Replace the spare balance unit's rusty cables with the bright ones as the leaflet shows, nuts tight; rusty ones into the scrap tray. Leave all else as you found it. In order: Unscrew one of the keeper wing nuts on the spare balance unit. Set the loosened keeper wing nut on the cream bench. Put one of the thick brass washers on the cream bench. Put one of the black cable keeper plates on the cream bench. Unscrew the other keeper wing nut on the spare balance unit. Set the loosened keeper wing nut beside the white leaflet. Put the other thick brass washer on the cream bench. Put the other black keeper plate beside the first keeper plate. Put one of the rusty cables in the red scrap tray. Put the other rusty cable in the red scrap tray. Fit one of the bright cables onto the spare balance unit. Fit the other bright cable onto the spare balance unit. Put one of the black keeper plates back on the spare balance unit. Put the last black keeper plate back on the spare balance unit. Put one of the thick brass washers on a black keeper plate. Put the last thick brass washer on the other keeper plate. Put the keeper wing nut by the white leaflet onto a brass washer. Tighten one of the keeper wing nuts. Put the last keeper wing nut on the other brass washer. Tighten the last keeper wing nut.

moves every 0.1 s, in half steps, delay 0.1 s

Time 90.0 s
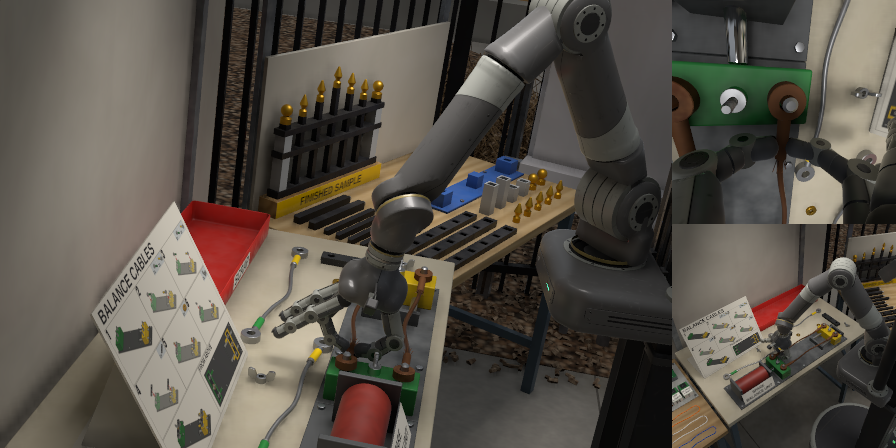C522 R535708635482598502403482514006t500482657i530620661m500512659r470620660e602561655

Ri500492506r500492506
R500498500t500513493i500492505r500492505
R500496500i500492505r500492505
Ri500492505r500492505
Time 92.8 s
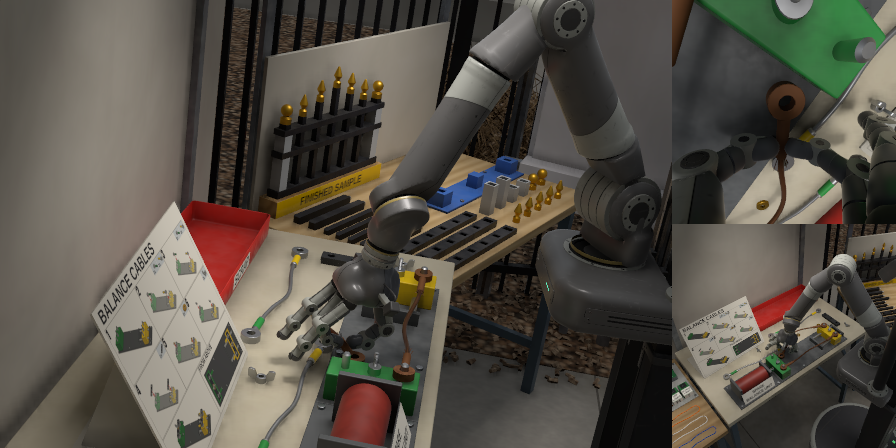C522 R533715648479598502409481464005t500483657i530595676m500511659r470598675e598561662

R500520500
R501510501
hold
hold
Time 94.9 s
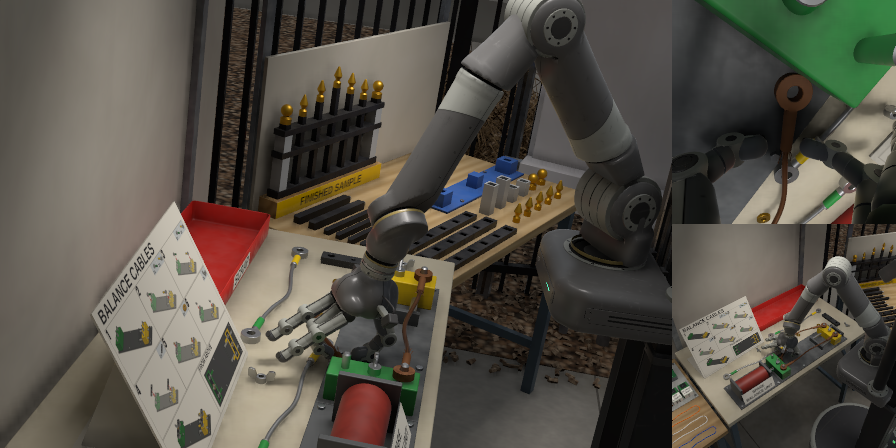C522 R533719648479598502409481464034t500470658i530624658m500528660r470624657e594565660

hold
R500490500
R500472500r500503497
R502454510500504500500r500503497
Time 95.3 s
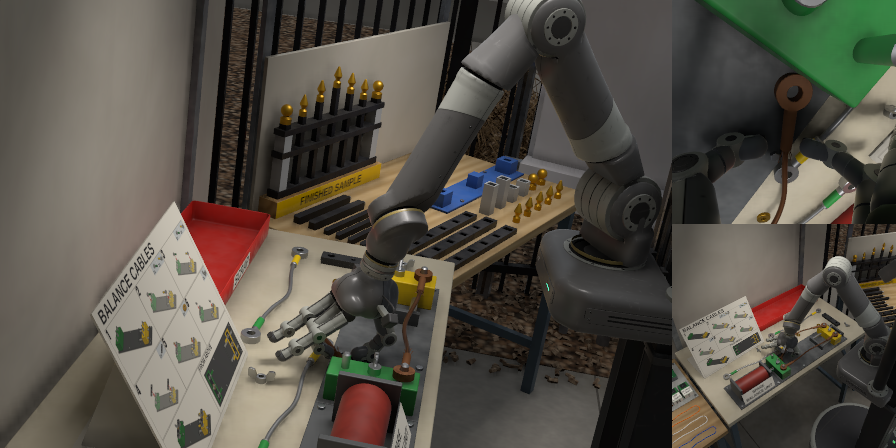C522 R533718648479598503409481464034t500470658i530625657m500528660r470620661e594564660

R504442525499512499500r500503497
R506446551497524497500r500503497
R511464582497538495500r500503497
R513480603497550495500r500503497
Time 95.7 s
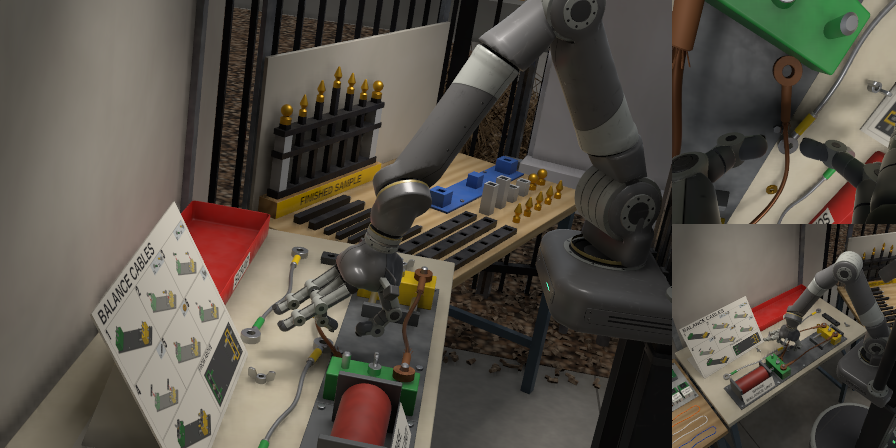C522 R534706654479598503405481474034t500470658i530625657m500528660r470618663e603558667

R513486613497554495500r500503497
R514486614494554495500r500504496
R516486615494554495500
R515486612496552496500r500506495
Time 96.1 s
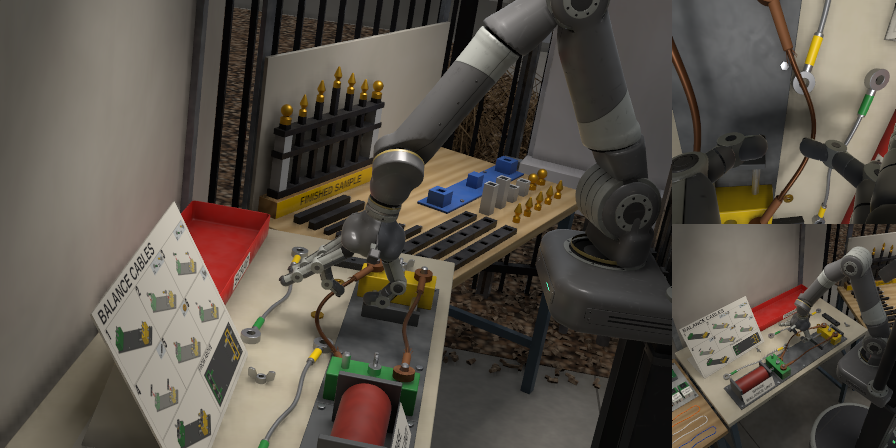C522 R537703679486599507402485514034t500470658i530625657m500528660r470615665e606555675

R514488605496550499500
R511490593496544499500
R509490577497536497500r500505496
R506492559499528499500r500505496
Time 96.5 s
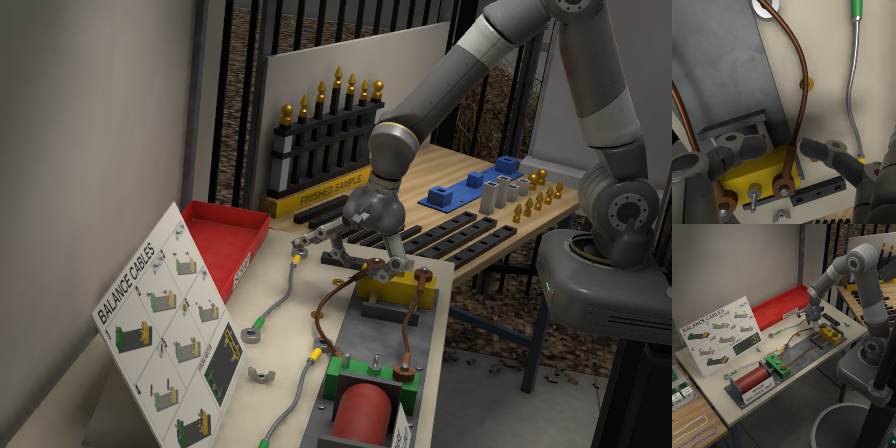C522 R540700702490599507414488550034t500470658i530625657m500528660r470618663e607554683

R505496539499520499500r500505496
R503498524500510500500r500504496
Rr500503497
R500500500500500500500
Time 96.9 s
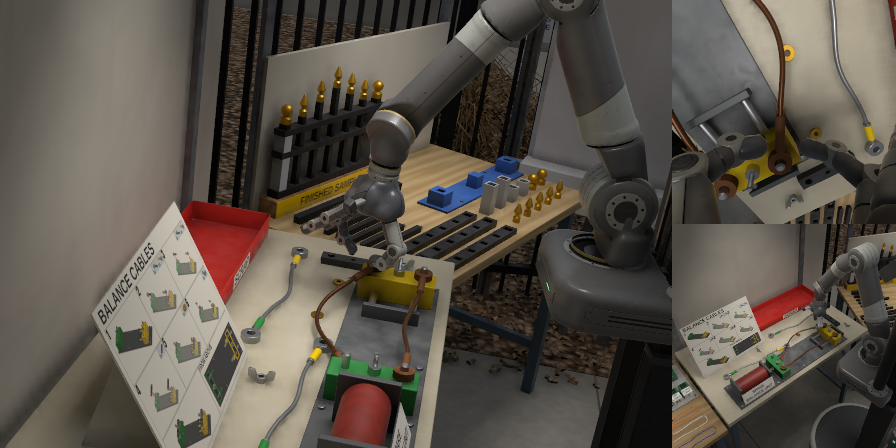C522 R541699712492599506424490564034t500470658i530625657m500528660r470622659e607554686

hold
hold
R501510499500498500500t500505500m500495500
R503522500500496500500
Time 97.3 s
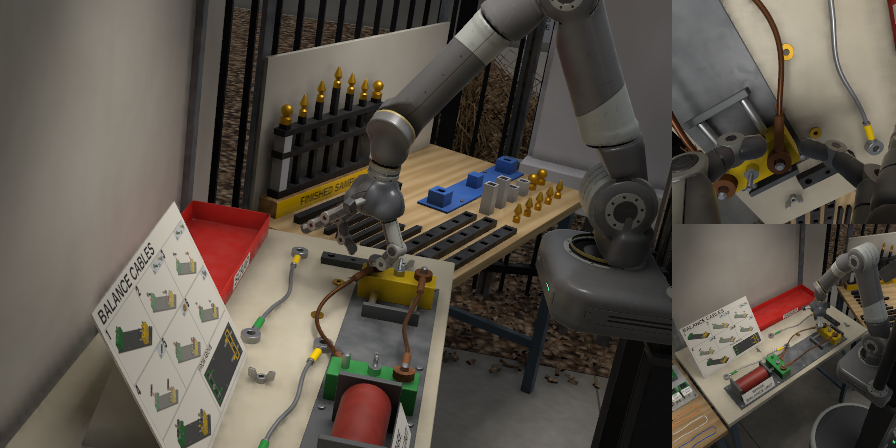C522 R541699712492599506424490564034t500470658i530625657m500528660r470624657e607554686

R503532500t500505500m500495500
R501534499500498500500t500503500m500495500
R500528500t500503500m500495500
R500520500t500503500m500495500
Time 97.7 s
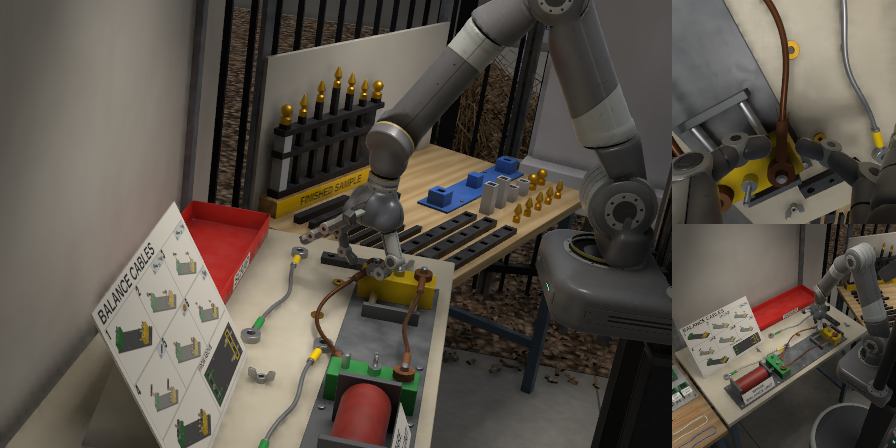C522 R542705712492600506422490562024t500475658i530625657m500522660r470624657e602557687

R501512499t500504500m500495500
R500506500t500504500m500495500
Rt500504500m500495500
Rt500504500m500495500
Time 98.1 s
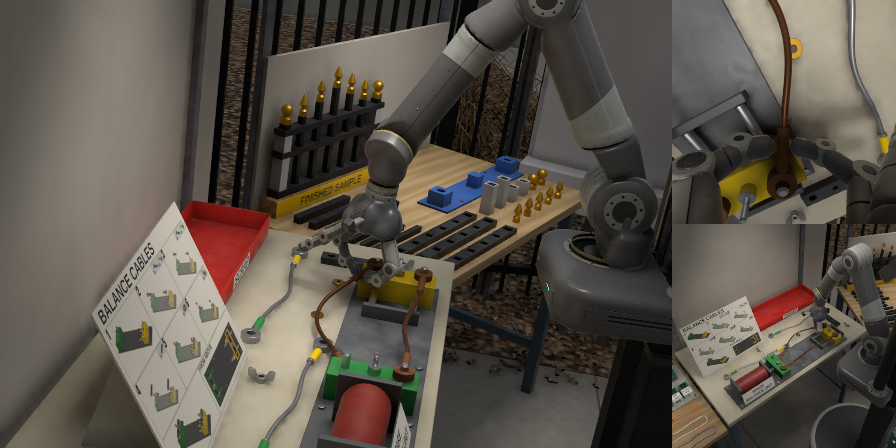C522 R542708712492599506422490562015t500478658i530625657m500516660r470624657e599558687

Rt500504499m500495500
Rt500502498m500497498
Rt500506495i500497503m500489493r500495504
Rt500511493i500493506m500482488r500493506
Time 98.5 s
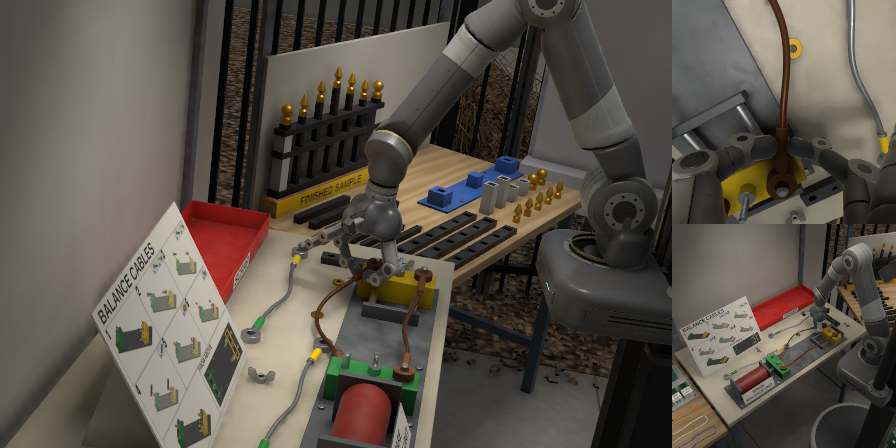C522 R541708712492599506422490562009t500481659i530625657m500513661r470624657e599558687

R501498499t500512493i500491507m500480487r500493506
Rt500513494i500492506m500480488r500492506
Rt500513493i500492506m500480488r500492506
R500498500i500492505r500492506
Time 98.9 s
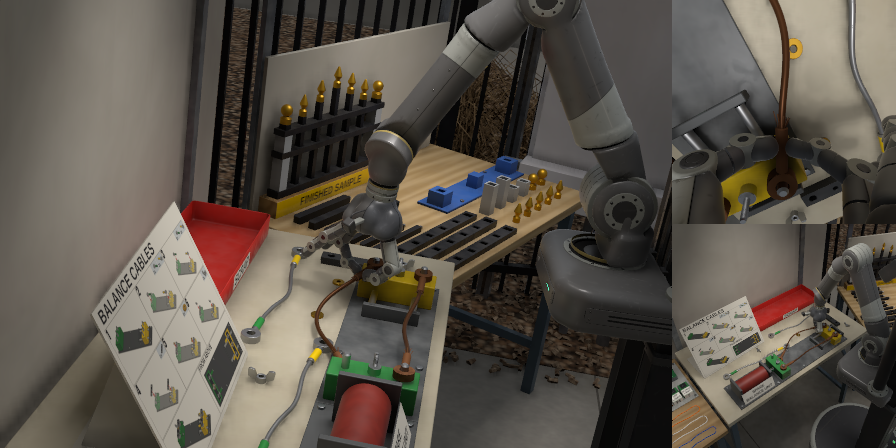C522 R542708712492599506422490562006t500482657i530616664m500511659r470617663e600558687

Ri500492505r500492505
R500496500t500512493i500492505r500492505
Ri500492505r500492505
Ri500492505r500492505
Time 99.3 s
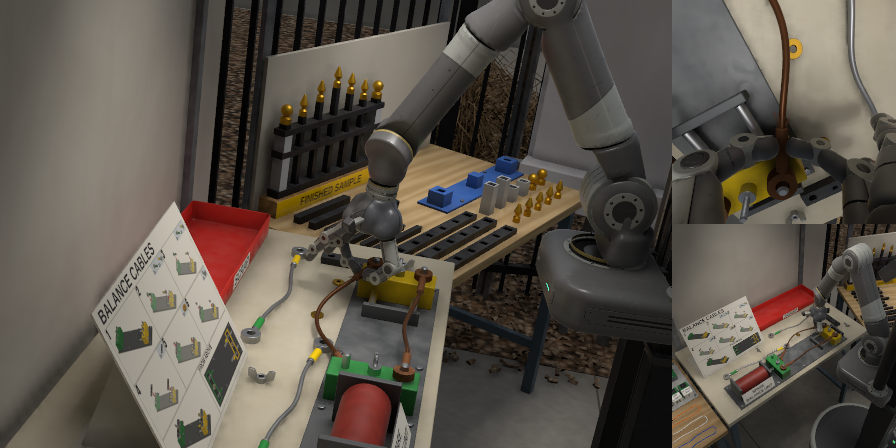C522 R542708712492599506422490562006t500482657i530606671m500512659r470606671e600558687

R500498500
R500496500
R500492500
R500486500
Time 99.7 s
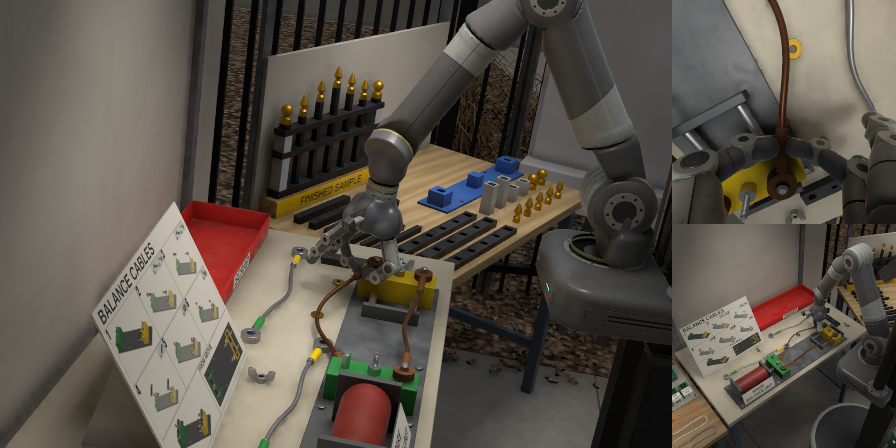C522 R542707712492599506422490562006t500482657i530599675m500512659r470599675e600558687

R500478500
R500474500
R500470500
R501470501
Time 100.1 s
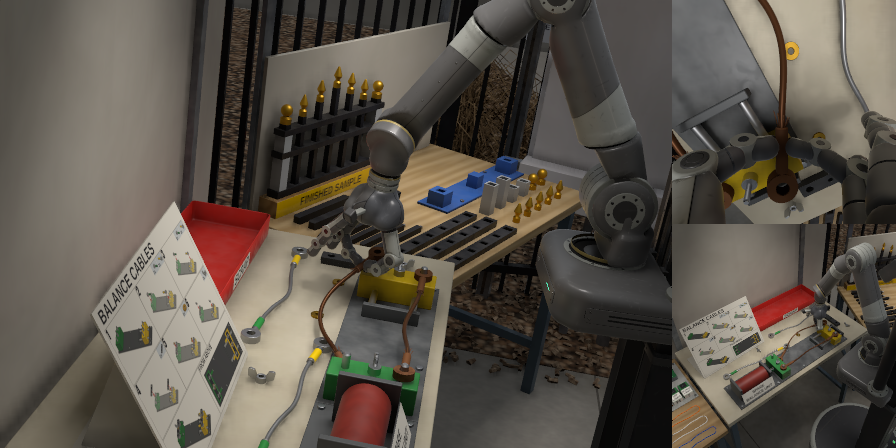C522 R541702712492599506422490562006t500482657i530599675m500512659r470599675e603556686

R501478501
R500484500500500500500
hold
hold
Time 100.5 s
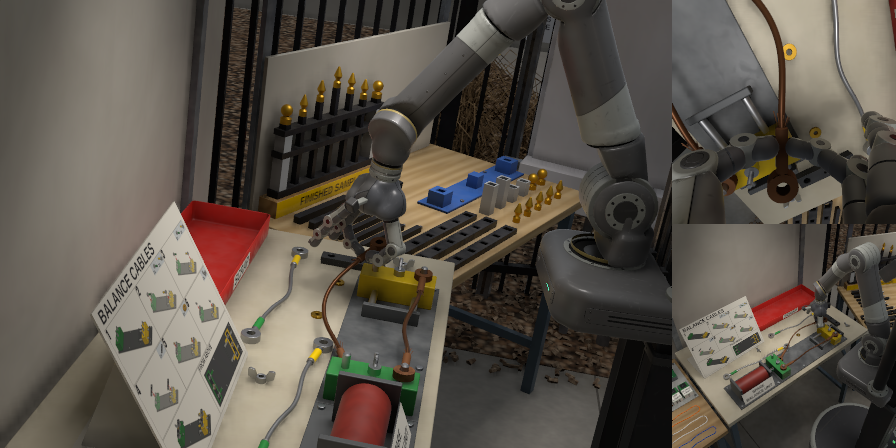C522 R542698712492599506422489561006t500482657i530599675m500512659r470599675e608554686

hold
R504476493507498495500
R509452484513494488500
R511428475522492485500
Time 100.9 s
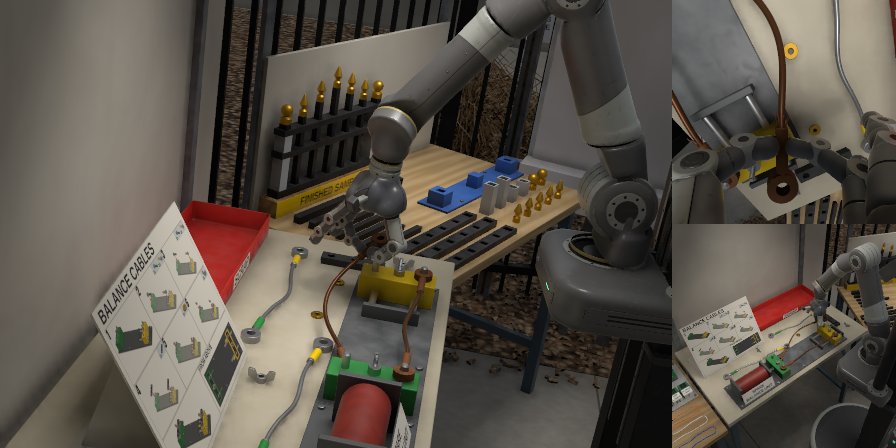C522 R542694711494599510421490560006t500482657i530599675m500512659r470599675e609553684

R512412471529490480500
R510400458534488474500
R505394449538484472500
R496394435538480472500
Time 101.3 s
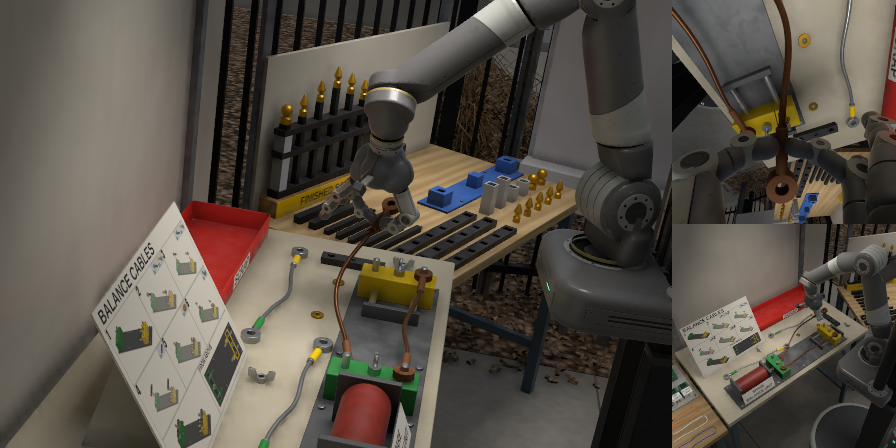C522 R545674704508595531414490550006t500482657i530599675m500512659r470599675e618550677

R491398425536480471500
R488406417538478472500
R486414410538476475500
R486420405537476479500
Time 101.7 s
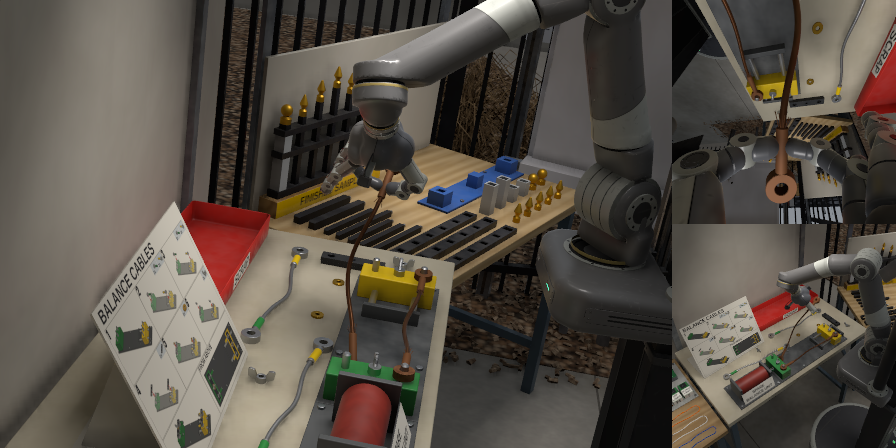C522 R544652688516580558406495533006t500482657i530599675m500512659r470599675e618551670

R487426400537476482500
R486436395536476486500
R483442392535474491500
R477436399532474494500
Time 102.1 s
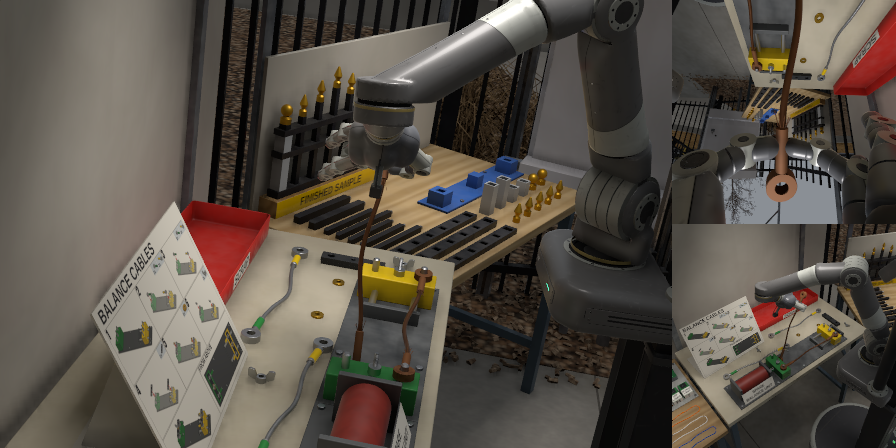C522 R541635666510560579401499514006t500482657i530599675m500512659r470599675e614555657

R471426415528476495500
R461412444521480497500
R453404475514482499500
R445414502508484499500
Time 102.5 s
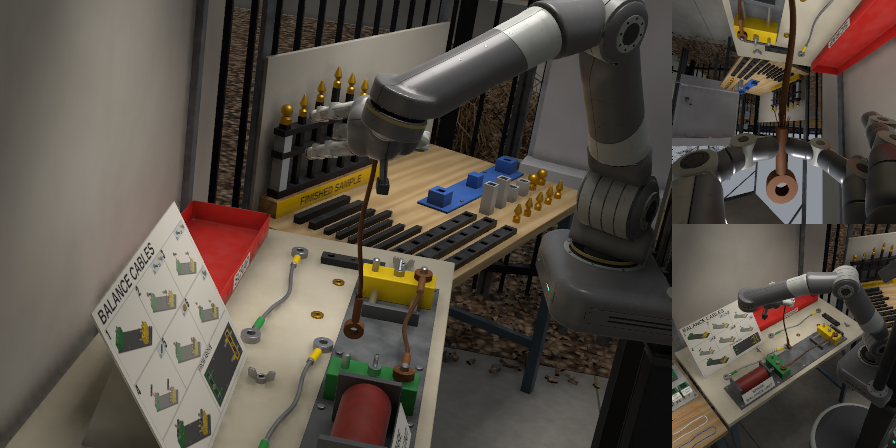C522 R533617650496545589400500496006t500482657i530599675m500512659r470599675e613560644

R437432519504486501500
R425462530503484500500
R417488536503482500500
R405500541501480501500
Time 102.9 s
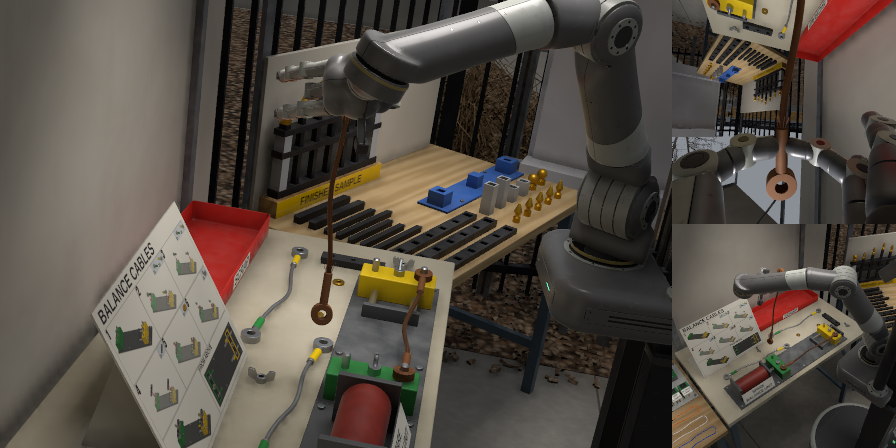C522 R520605653488543590401500486006t500482657i530599675m500512659r470599675e611561644

R394502545499476501500
R383500548499474501500
R376498553499472501500
R378500550499472501500
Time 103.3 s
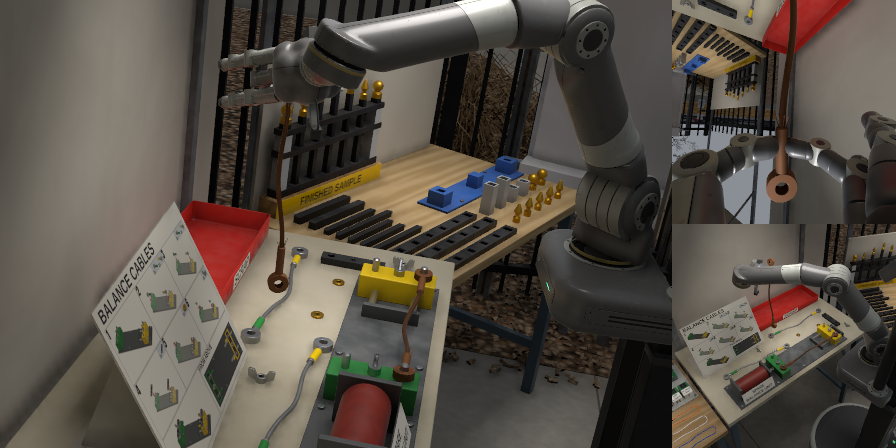C522 R493605664472542586405501469006t500482657i530599675m500512659r470599675e602564647

R388500545499474501500e455516532
R402500539499476501500
R412500537499478501500
R423500533499482501500
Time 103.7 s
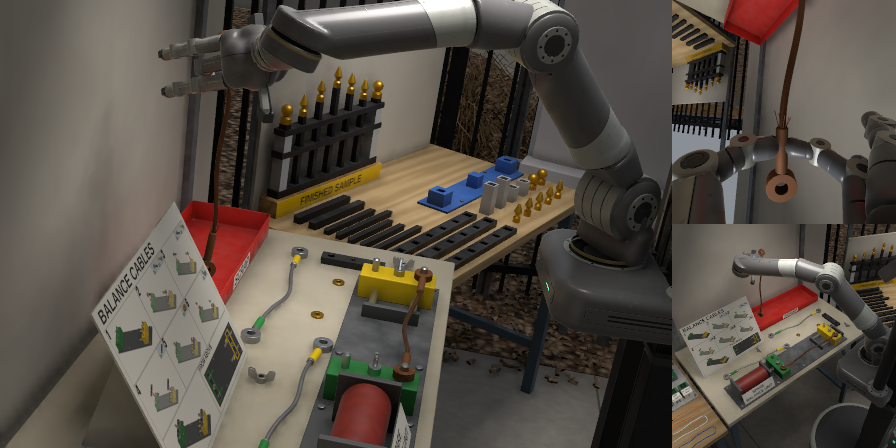C522 R471605673460543581411501455006t500482657i530599675m500512659r470599675e591569652

R432500528499484501500t500512494i500499500m500479487
R445500523500486503500
R454500518499488501500
R467500513499490501500i500498501
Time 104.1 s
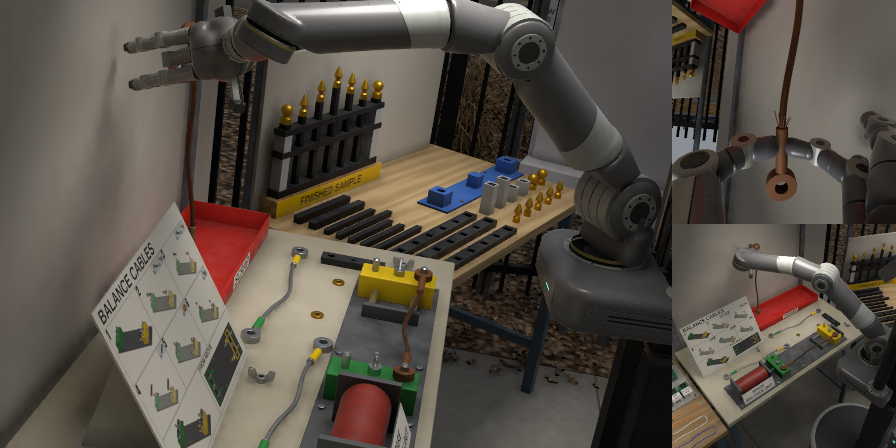C522 R455605679451542576416501446006t500482657i530598675m500511659r470599675e583574656

R477498511499492501500
R488500505
hold
Ri500499500r500503498
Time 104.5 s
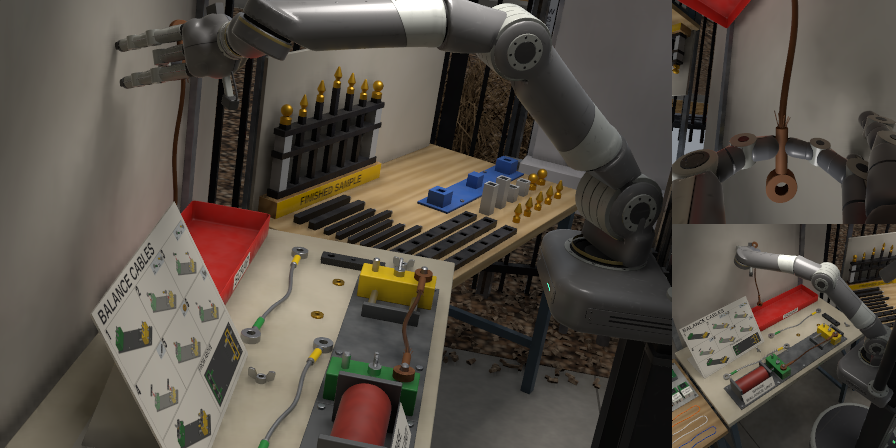C522 R450605680446542573420500440006t500482658i530596676m500511660r470594677e582575658

hold
Ri500499500r500503498
Rr500501499
hold
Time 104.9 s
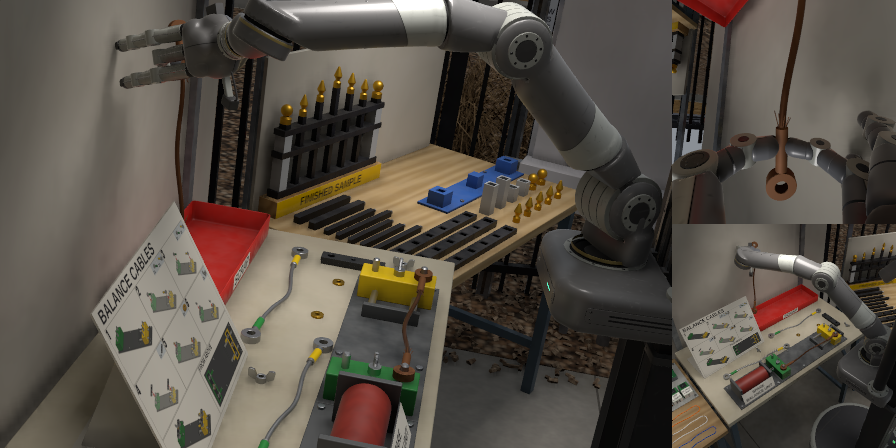C522 R450605680445542572420500440006t500482658i530595676m500511660r470593677e582574658

hold
hold
hold
hold
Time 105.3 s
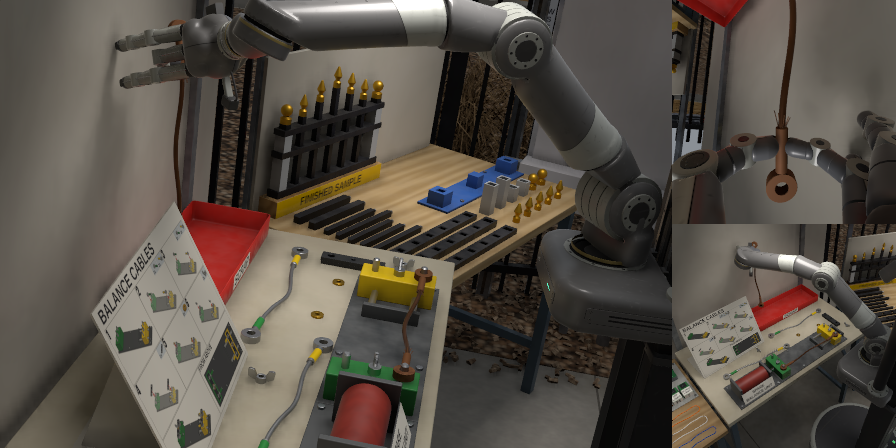C522 R450605680445542572420500439006t500482658i530595676m500511660r470593677e582574658

hold
hold
hold
hold
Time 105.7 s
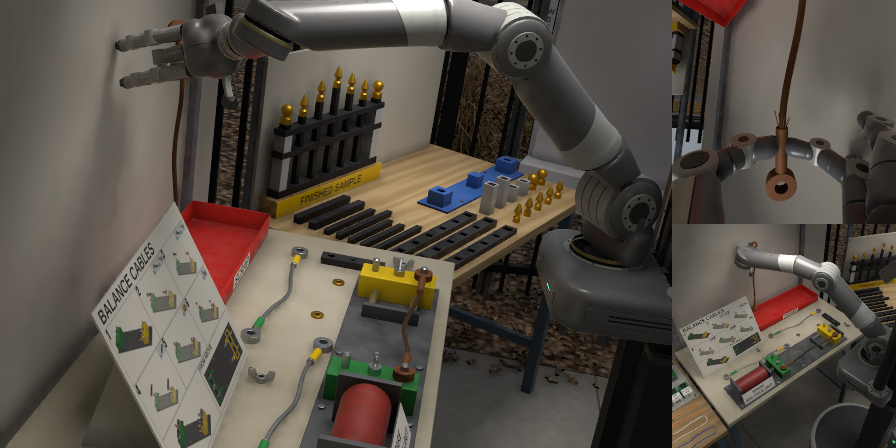C522 R450605680445542572420500439006t500482658i530595676m500511660r470593677e582574658

hold
hold
hold
hold
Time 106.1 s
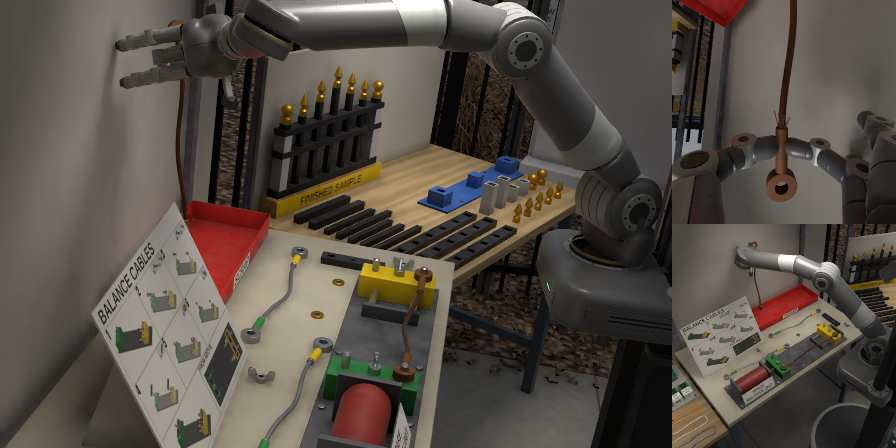C522 R450605680445542572420500439006t500482658i530595676m500511660r470593677e582574658

hold
hold
hold
hold
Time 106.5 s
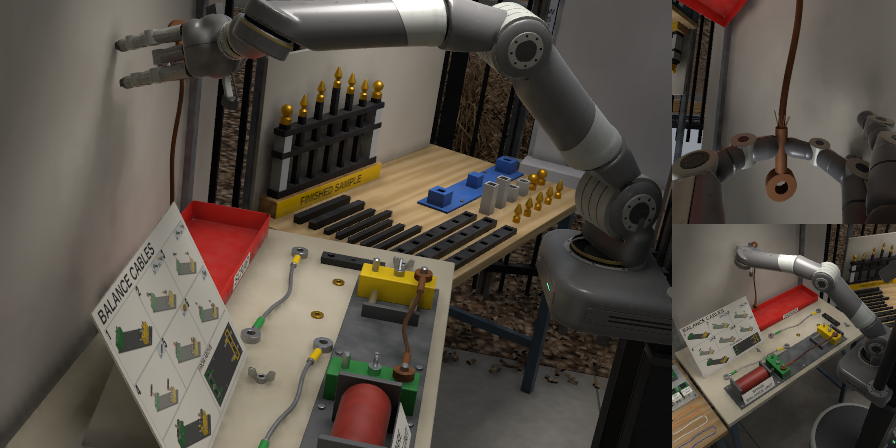C522 R450605680445542572420500439005t500482658i530595676m500511659r470593677e582574658

hold
hold
R498528506
R498556506
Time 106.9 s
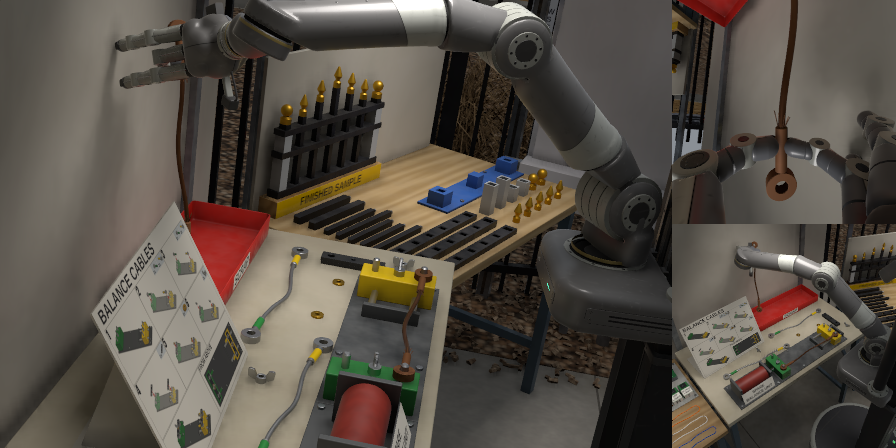C522 R450605680445542572420499440005t500482658i530595676m500511659r470593677e582574658

R496582504
R498594506
R503598527497500497500
R509592550493498496500e498492533
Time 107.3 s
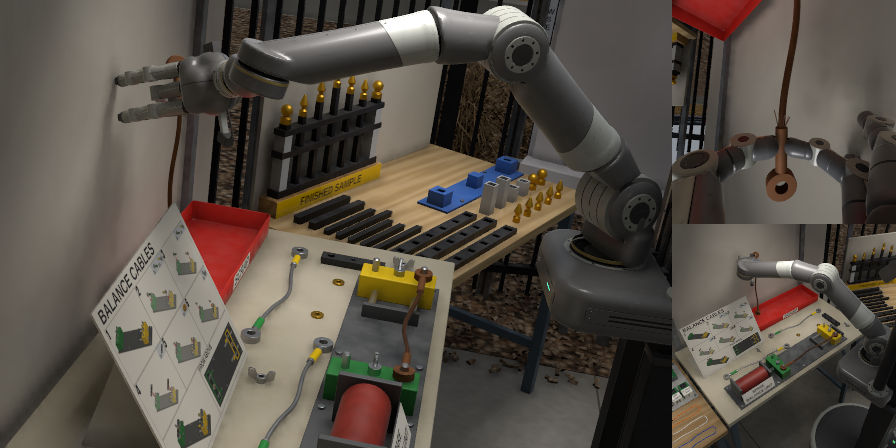C522 R450623682445542572420499440005t500482658i530595676m500511659r470591678e581576657

R516572578487500494500
R520554595485498492500
R520550598484496491500
R520552595483496493500
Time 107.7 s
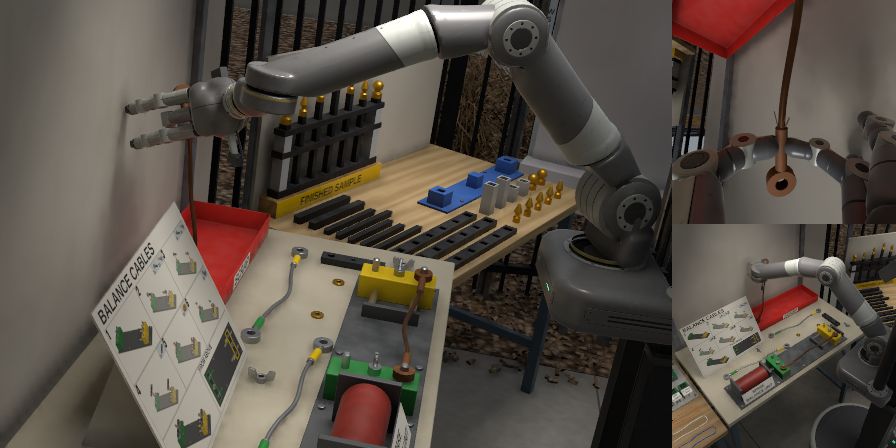C522 R452637696445548568421497438005t500482658i530595676m500511659r470594677e583572666

R518556591483496495500
R518558588483496495500
R518564585484494494500
R514564584484494494500
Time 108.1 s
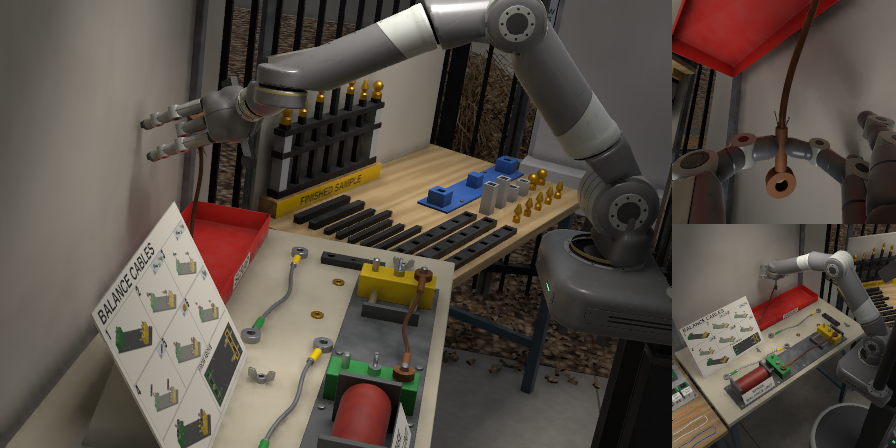C522 R457652719445560559423492436005t500482658i530595676m500511660r470594676e584569679

R512568580481494494500
R513572579481494494500
R512574577483494493500
R510576573481494494500
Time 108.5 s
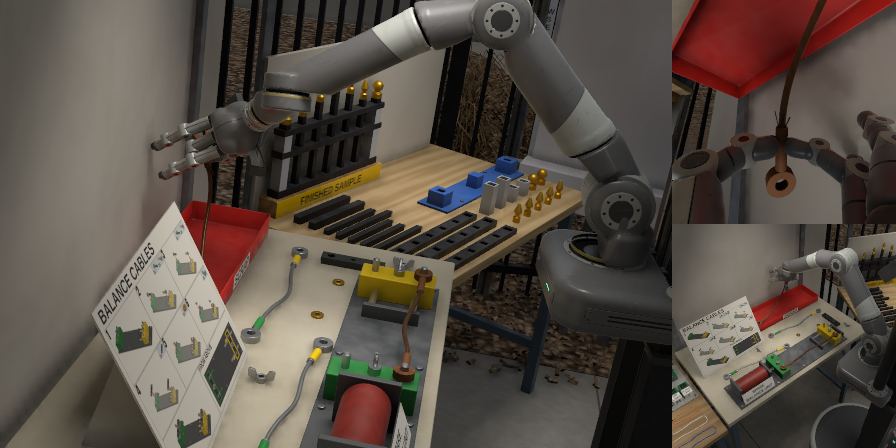C522 R459666735446568549425488435005t500482658i530595676m500511660r470594676e582571691

R508580569478492494500
R508584566476490494500
R509590559469488496500
R509594548464486498500e512568631
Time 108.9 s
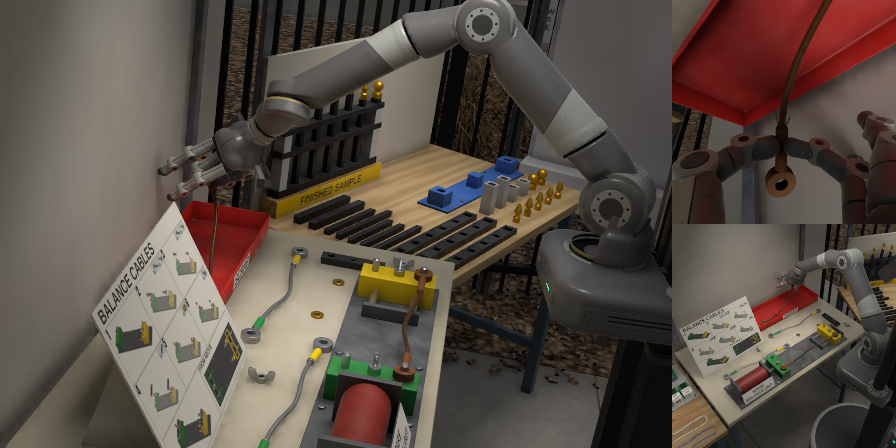C522 R461687752448579532429480433005t500482658i530595676m500511660r470594676e580579710

R508592536466484499500e518580625
R504586522469484499500
R504570514479490500500
R503556505489494501500
